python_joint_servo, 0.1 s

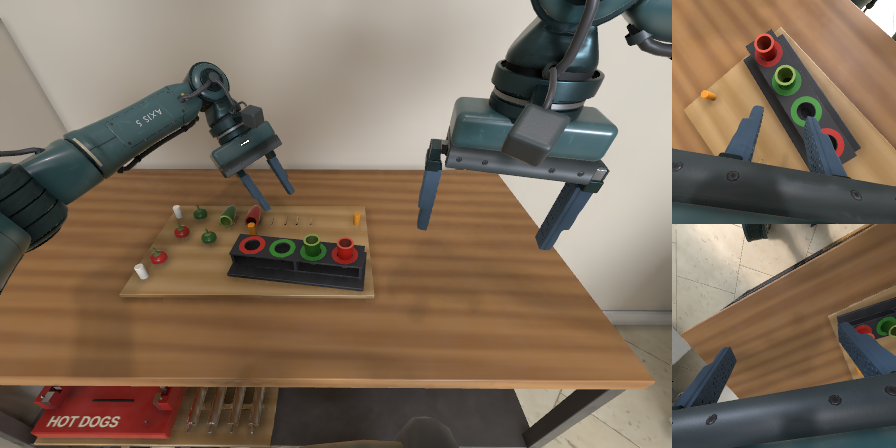R joints 114 27 -88 104 -66 97 -101, 386 -66 273, 0 0 -100, 0 100 0, 110. L joints 77 46 -65 69 -71 96 -106, 534 245 155, -13 -53 -84, -78 57 -25, 44. Torso joints 385. Base. Camera 111 21 482, 74 19 -65, 25 -97 0
right.servo_j([1.988, 0.476, -1.535, 1.815, -1.153, 1.696, -1.770])
right.gripper.move(0.110)
left.servo_j([1.349, 0.797, -1.142, 1.198, -1.238, 1.668, -1.843])
left.gripper.move(0.044)
torso.move(0.385)
base.move(0.000, 0.000, 0.000)

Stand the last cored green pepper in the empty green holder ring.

left.servo_j([1.374, 0.800, -1.178, 1.171, -1.348, 1.684, -1.996])
